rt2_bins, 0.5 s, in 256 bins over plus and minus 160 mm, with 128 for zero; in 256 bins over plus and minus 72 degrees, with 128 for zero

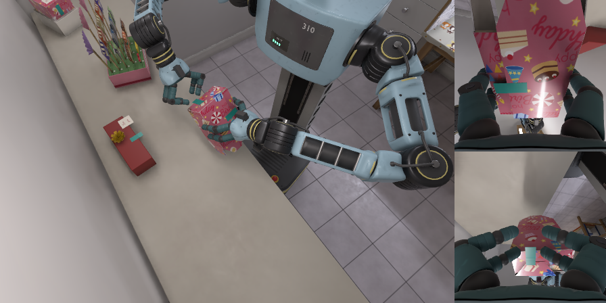R 413 -141 1063, -1 54 -84, -100 3 3, 29, tips 19 -22 109, 19 23 109, -19 23 110, -19 -22 109. L 395 -32 1053, 0 -87 -50, 100 0 0, 112, tips 20 61 130, 19 -67 130, -19 -66 131, -19 61 131. Base. Camera 683 261 1680, -31 -30 -90, -67 75 -2

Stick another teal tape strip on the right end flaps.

0 128 132 122 128 128 128 189 128 128 128 128 128 128 128 128 128 128 128 128 128 128 128 128 128 128 35 128 128 128 128 128 128 128 128 128 128 128 128 128 128 128
